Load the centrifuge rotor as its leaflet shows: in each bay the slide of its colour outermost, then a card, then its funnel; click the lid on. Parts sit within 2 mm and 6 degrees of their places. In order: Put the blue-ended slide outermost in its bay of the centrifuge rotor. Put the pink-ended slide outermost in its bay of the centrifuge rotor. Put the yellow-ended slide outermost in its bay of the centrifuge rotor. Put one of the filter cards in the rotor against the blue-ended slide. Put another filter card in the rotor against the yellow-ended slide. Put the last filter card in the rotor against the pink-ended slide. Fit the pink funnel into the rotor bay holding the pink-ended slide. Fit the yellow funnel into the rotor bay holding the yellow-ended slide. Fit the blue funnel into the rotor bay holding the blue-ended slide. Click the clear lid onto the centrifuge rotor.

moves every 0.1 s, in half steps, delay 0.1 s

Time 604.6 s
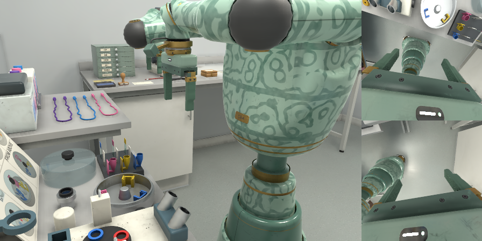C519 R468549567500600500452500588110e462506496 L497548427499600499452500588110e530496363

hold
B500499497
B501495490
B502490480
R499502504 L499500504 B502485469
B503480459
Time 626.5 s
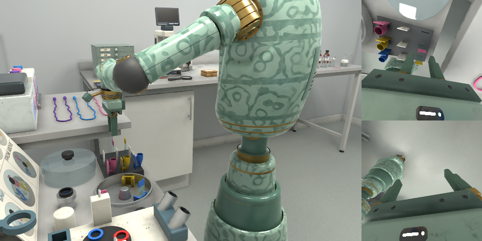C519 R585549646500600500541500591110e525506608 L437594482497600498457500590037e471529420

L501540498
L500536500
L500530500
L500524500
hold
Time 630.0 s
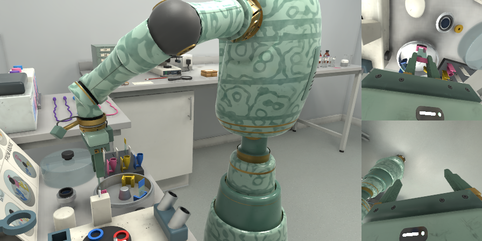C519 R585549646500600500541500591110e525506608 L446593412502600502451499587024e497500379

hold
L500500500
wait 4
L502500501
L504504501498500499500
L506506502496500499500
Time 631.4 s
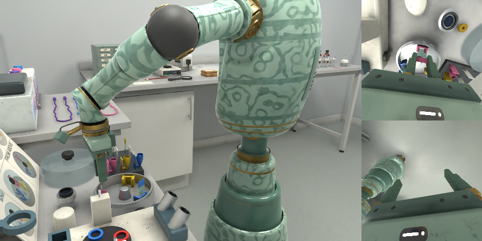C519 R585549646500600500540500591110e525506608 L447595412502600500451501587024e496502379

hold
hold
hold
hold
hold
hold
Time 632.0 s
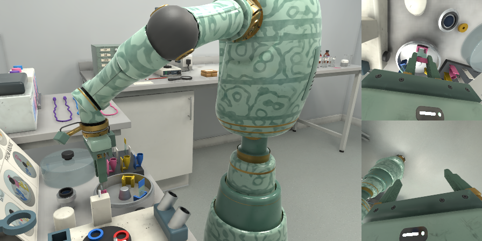C519 R585549646500600500540500591110e525506608 L447595413502600500451501587024e496502379

L500496500
L500492500
L502492501
hold
L499500502
L500504500
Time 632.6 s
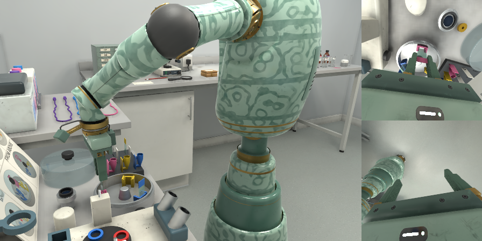C519 R585549646500600500541500591110e525506608 L447594413502600500451501587024e496501379

L500506500
L502506501
L502508501
L501510498
L500500500
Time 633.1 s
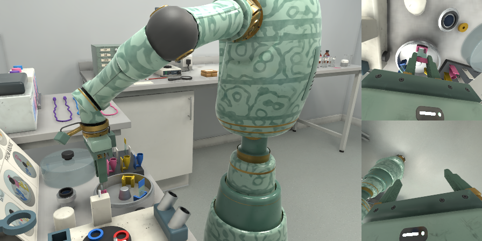C519 R585549646500600500540500591110e525506608 L447596413502600500451501587025e496502379

hold
hold
hold
hold
hold
hold
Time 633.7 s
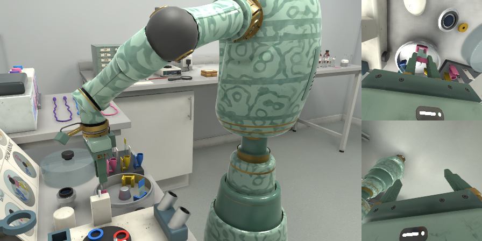C519 R585549646500600500540500591110e525506608 L447596413502600500451501587024e496502379

L501496498
L501490498
hold
L500496500
L500500500
L500502500499500502500
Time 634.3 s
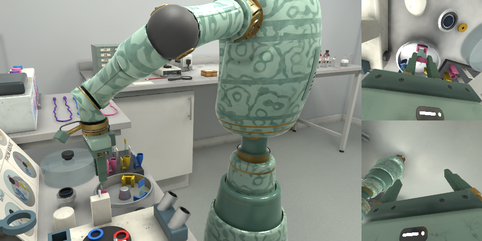C519 R585549646500600500541500591110e525506608 L447594413502600500451501587024e496502379

L500506500
L501506498
L501508498
L502510501
L502510501
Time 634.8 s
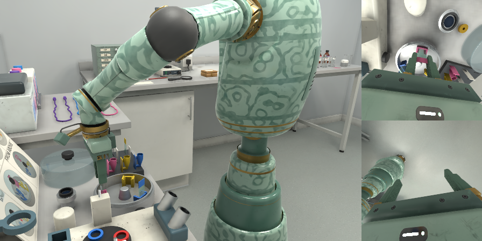C519 R585549646500600500540500591110e525506608 L447597413502600500451501587024e496503379

L500510500
L501512498501500498500
L503512499
L502510501
L502510501
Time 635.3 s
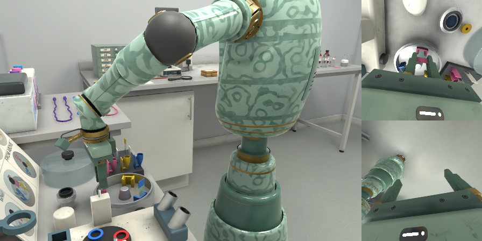C519 R585549646500600500541500591110e525506608 L447600412502600500451501587024e495504380

L502510501
L500510500
L500508500
L502506501
hold
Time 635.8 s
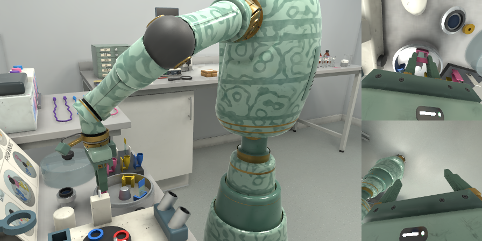C519 R585549646500600500541500591110e525506608 L447602413502600500451501587024e495506381

hold
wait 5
L502498501500500500513
hold
hold
hold
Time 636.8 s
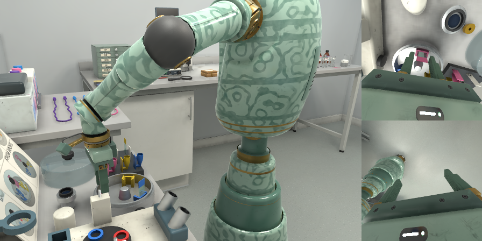C519 R585549646500600500541500591110e525506608 L447602413502600500451501587037e495506381

L500494500
L500478500
L501462503
L502446512
L500444532500502500500
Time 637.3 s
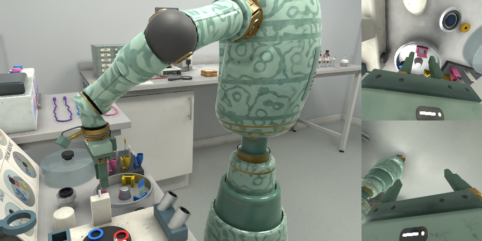C519 R585549646500600500541500591110e525506608 L447595414502600500451501587037e496502379

L499466566
L501488595499502502500
L501498606499504502500
L502500607499504502500
L502500607499502502500
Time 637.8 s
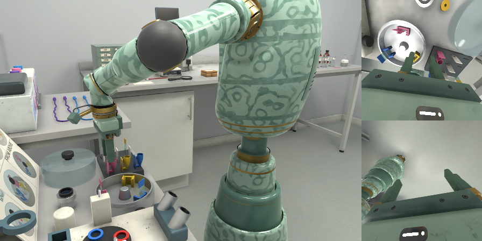C519 R585549646500600500540500591110e525506608 L447590438500600499453501588037e489511386

L502498607499502502500
L502498607499504502500
L502500607499504504500
L502500607
L503500605499502502500
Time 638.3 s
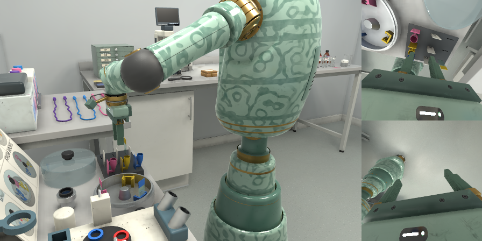C519 R585549646500600500540500591110e525506608 L447590468498600498455501589037e477524404

L502502602499504502500
L501510589499504504500
L501522556
L502528527
L501518507
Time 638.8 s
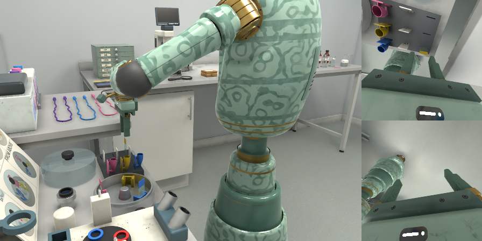C519 R585549646500600500540500591110e525506608 L447595487496600497457501590037e471531421

L502504501
hold
hold
hold
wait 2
L500510500502500501500
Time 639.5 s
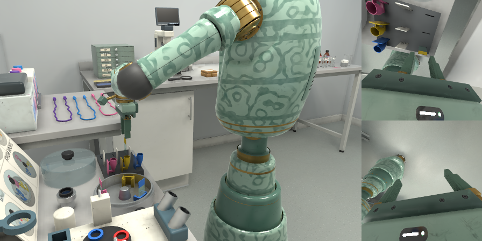C519 R585549646500600500541500591110e525506608 L448595487496600497457501590037e472532421

L497520501
L497528501
L500534500
L503530499
L500522500500500500483
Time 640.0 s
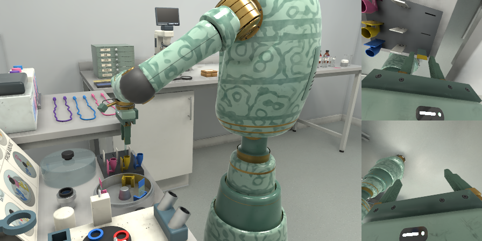C519 R585549646500600500541500591110e525506608 L447603487496600498457500590037e473535422

L502512501
hold
hold
L500500500
L498490499504500495500
L496476499506500491500
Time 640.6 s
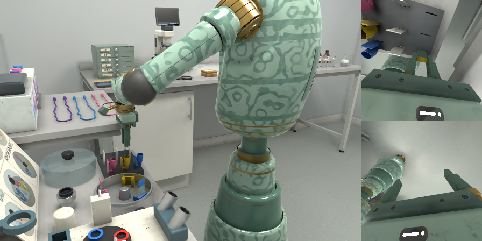C519 R585549646500600500541500591110e525506608 L447604487497600498457501590024e474535422

L497462497504500491500
L495450496503500493500
L485432494502500494500
L479422487501504498500
L479422468500520500500
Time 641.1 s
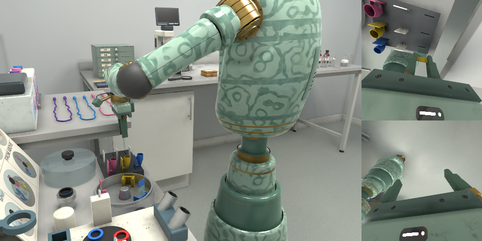C519 R585549646500600500541500591110e525506608 L445590486503600502458500591024e470528419

L486434449500540500500
L504460431500568500500
L524484419500590500500
L534498415500600500500
L537500414500602500500
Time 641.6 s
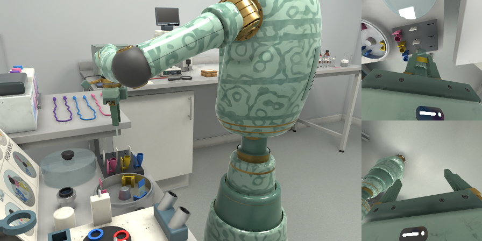C519 R585549646500600500540500591110e525506608 L445579469503600500515500599024e476520402

L537500414500602500500
L535502413499602502500
L535502413499602502500
L534502416500600500500
L530514426500590500500
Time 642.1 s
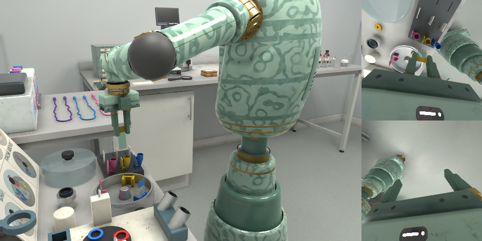C519 R585549646500600500540500591110e525506608 L455579445500600497590501543024e490508384

L526530439500574500500
L517544464500544500500
L506550485500516500500
L501546498
L500536500
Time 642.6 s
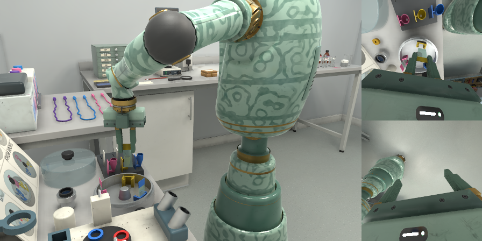C519 R585549646500600500541500591110e525506608 L460589435500600497600500499024e494506381

L502520501
hold
hold
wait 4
L500502500
L499506502499500502500
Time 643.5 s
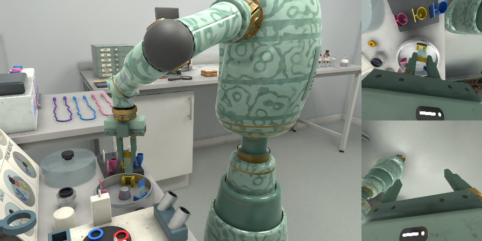C519 R585549646500600500540500591110e525506608 L460593435499600497600501499024e494508381

L499508504497502503500
L499506504
L499506502
L500506500
L501508498
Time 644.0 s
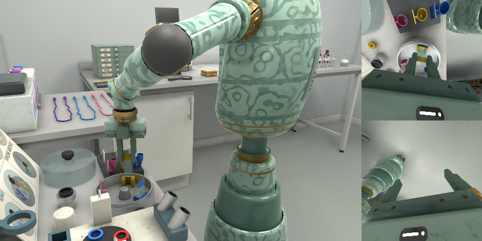C519 R585549646500600500540500591110e525506608 L459595435498600495600502498024e493510382

L501510498
L500510500
L500510500
L502510501
L502510501
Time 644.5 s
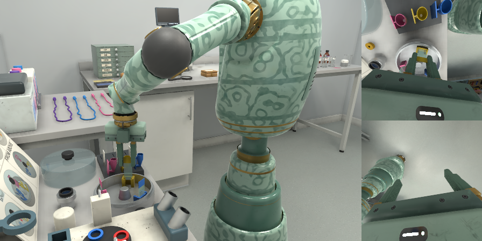C519 R585549646500600500540500591110e525506608 L459598435498600495600502498024e493511383

L500510500
L500510500
L501510498
L501510498
L500510500
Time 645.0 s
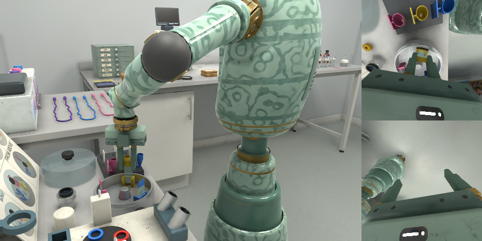C519 R585549646500600500541500591110e525506608 L459601435498600495600502498024e493513383

L502508501
L502504501
L500502500
hold
hold
L500500500500500500513
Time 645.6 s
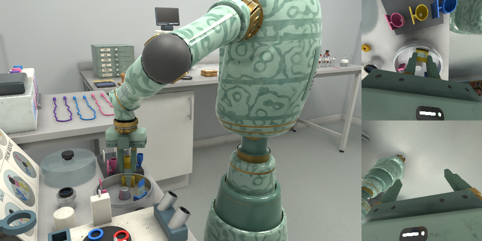C519 R585549646500600500540500591110e525506608 L459602435498600495600502498024e493514384

hold
hold
hold
hold
L501488498
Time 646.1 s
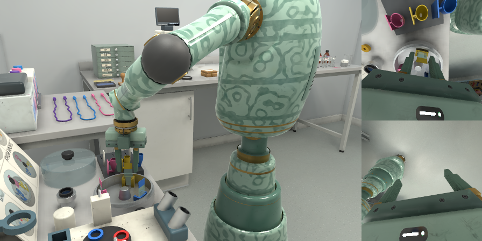C519 R585549646500600500541500591110e525506608 L459602435498600495600502498037e493514384

L500470500
L496454505500490500500
L491446512500476500500
L478458528502448501500
L466480542504418500500
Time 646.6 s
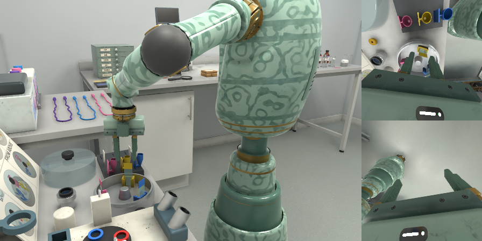C519 R586549646500600500541500591110e525506608 L457591438498600496598503519037e492511383

L457492547504404500500
L456498549502400501500
L458500552501400503500
L458500552502400505500
L456498549502398505500
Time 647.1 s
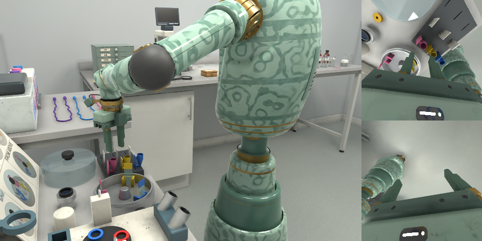C519 R585549646500600500540500591110e525506608 L445591452499600498542502591037e484521394

L457500547500398504500
L460508546500402504500
L461518545500410504500
L473528530500438504500
L490534513499470502500
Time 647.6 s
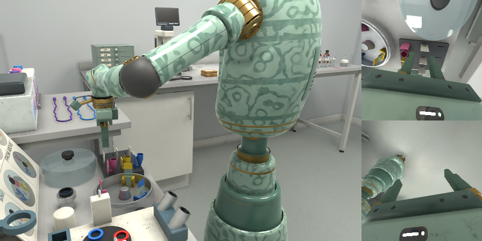C519 R585549646500600500541500591110e525506608 L434595464496600497461501592037e477528407

L499524502
hold
L500500500501500503500
hold
hold
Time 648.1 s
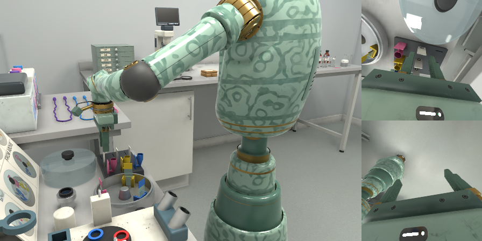C519 R585549646500600500541500591110e525506608 L434598464496600497457501590037e477529408

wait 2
L503508499
L504516500502500501500
L503526499
L501530498
L502528501
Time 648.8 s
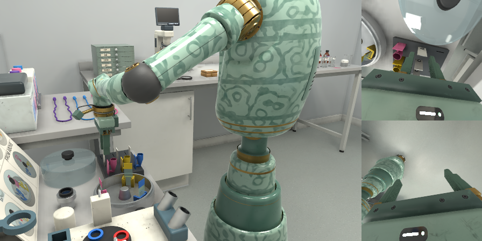C519 R585549646500600500541500591110e525506608 L434602464495600498457500590037e478531409

L502520501500500500484
L500510500
hold
hold
L500500500
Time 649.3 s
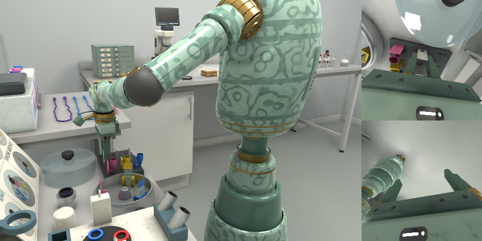C519 R586549646500600500541500591110e525506608 L435606464496600498457500590024e478533409

L500490500
L500474500
L501454498
L501438498
L501420498500504500500
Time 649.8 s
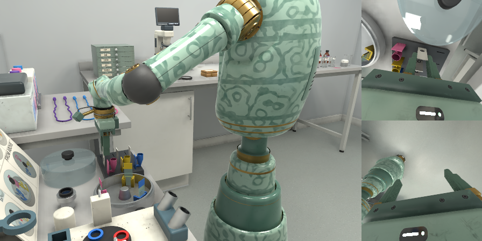C519 R585549646500600500540500591110e525506608 L435598464495600498457500590024e477529407

L502412494500514500500
L513428479498548499500
L525450465498584499500
L531474456500602500500
L531492454500608500500
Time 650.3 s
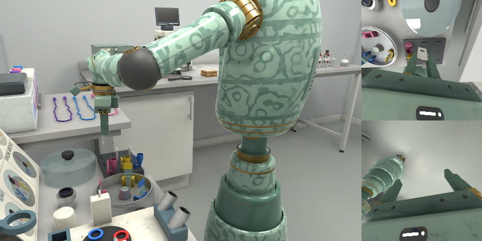C519 R585549646500600500540500591110e525506608 L438580459494600500501500600024e480519397

L531500456500608500500
L532500457500608500500
L533500455500608500500
L531500454500608500500
L531500454500608500500
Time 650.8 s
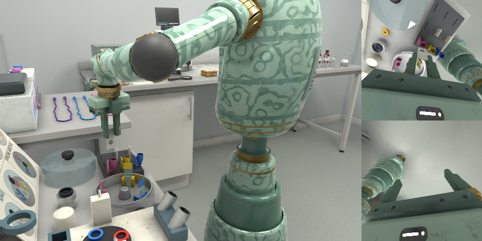C519 R585549646500600500540500591110e525506608 L447580446496600504586501550024e489511385

L533500455500608500500
L533498455500608500500
L531498454500608500500
L531500454500608500500
L533500455500608500500
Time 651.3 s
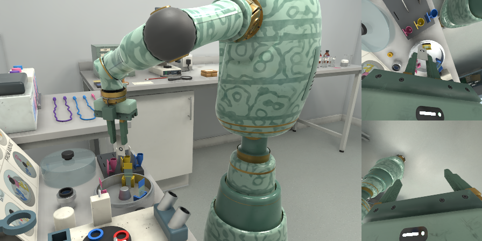C519 R585549646500600500541500591110e525506608 L456580434502600504588500452024e497499378

L531500454501608498500
L532500453501608498500
L532500453500608500500
L529500454500608500500e526464489
L531512456500604500500
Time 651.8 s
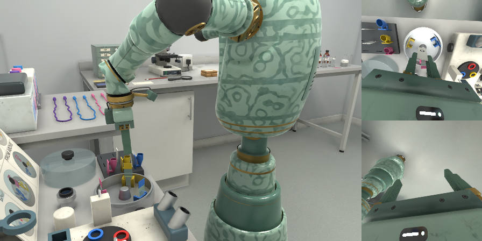C519 R585549646500600500541500591110e525507608 L464580421505600499504499400024e503488375

L526526461500592500500
L519542475499558497500
L506552490500526500500
L501550496
L501540498
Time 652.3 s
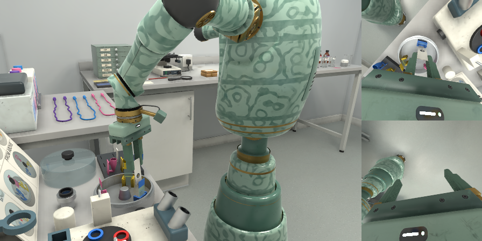C519 R585549646500600500541500591110e525506608 L469590414505600496449499414024e503490375

L502522501
hold
hold
hold
hold
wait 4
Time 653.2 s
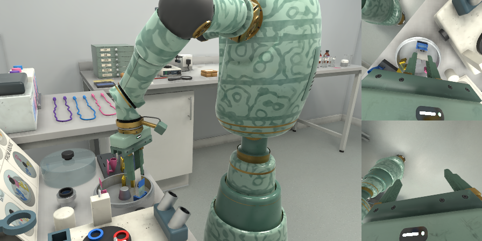C519 R585549646500600500541500591110e525506608 L469594414505600496449499414024e502492376

L502502501498500499500
L504506500
L503506499
L501506498
L502506501
L502506501
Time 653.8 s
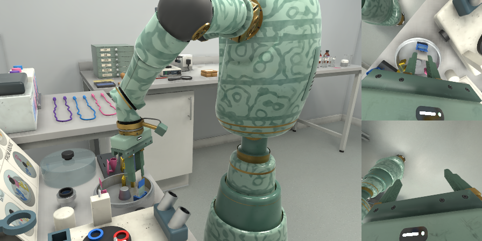C519 R585549646500600500540500591110e525506608 L470596414505600495449498414024e501494376

L502510501502500501500
L500500500500500500500
hold
hold
hold
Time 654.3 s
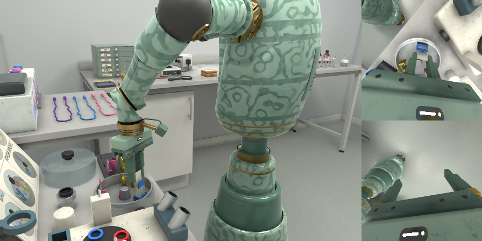C519 R585549646500600500540500591110e525506608 L469596414505600495449498414024e501494376

hold
hold
L500498500
L500496500501500498500
L500494500
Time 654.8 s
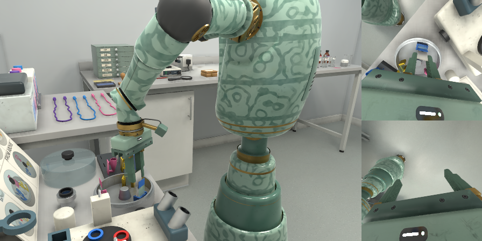C519 R585549646500600500541500591110e525506608 L470596414505600495449498414024e501494376

L500496500502500501500
L501498503504500501500
L502502501
L501504498
L500506500
